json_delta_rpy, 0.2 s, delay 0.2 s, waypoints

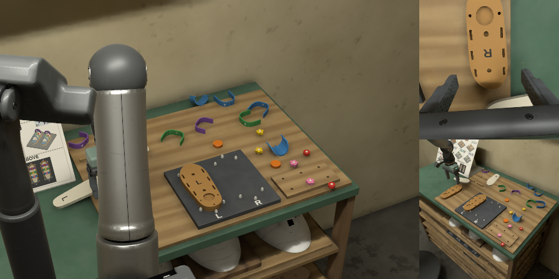R 479 -106 102, 0 1 -100, -2 100 1, 88. Base. Camera -689 180 1141, 72 -33 -61, -42 -91 -1

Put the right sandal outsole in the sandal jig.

{"arm": {"position": {"x": 0.0, "y": 0.0, "z": -40.0}, "rotation": {"roll": -0.2, "pitch": -0.2, "yaw": 0.0}}}
